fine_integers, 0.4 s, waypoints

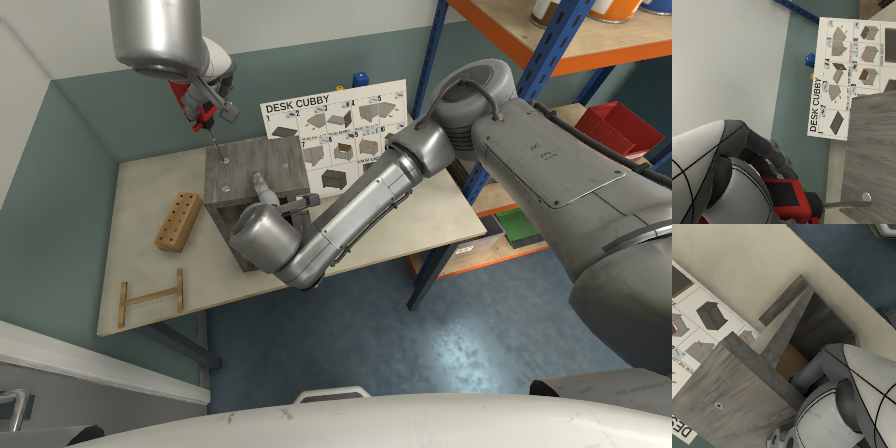R 565 114 1091, 96 27 0, 0 0 -100, 11, tips 16 35 134, 26 62 137, 6 63 136, -11 63 132. L 605 179 1249, 25 49 -83, -90 43 -1, 35, tips 14 -24 133, 29 -75 135, 7 -75 135, -11 -76 131. Base. Head -5 56. Camera 128 -5 1573, 55 -5 -83, -9 -100 0
56524,11416,109090,-13273,10087,-10081,1095,1606,3512,13364,2591,6185,13665,594,6268,13570,-1129,6279,13212,60485,17862,124942,-13992,22061,4027,3503,1424,-2389,13345,2900,-7479,13540,723,-7545,13458,-1108,-7566,13146,0,0,0,-888,9758

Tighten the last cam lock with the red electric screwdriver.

56569,11346,109012,-13250,10042,-10090,0,2499,9077,9579,1687,2263,11314,572,4613,12715,-1098,5324,12837,62327,17999,124638,-13960,22046,3976,1972,2274,-7988,10345,2106,-4098,12138,585,-5969,12901,-1154,-6580,12853,-17,7,0,-884,9757
